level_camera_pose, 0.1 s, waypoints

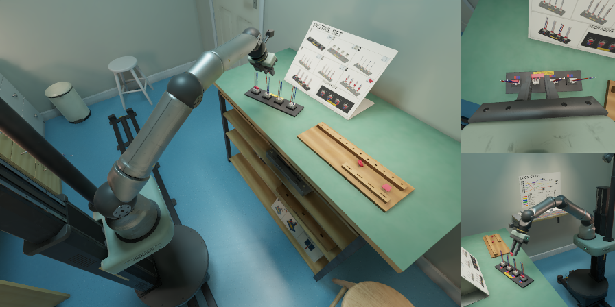R 135 536 909, 39 83 40, 77 -6 -63, 24. Base. Camera 697, -6 77 64, 100 8 0
R534634477539583540577494437024 B500500500

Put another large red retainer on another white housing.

R533641480538583540577495437000 B500501500
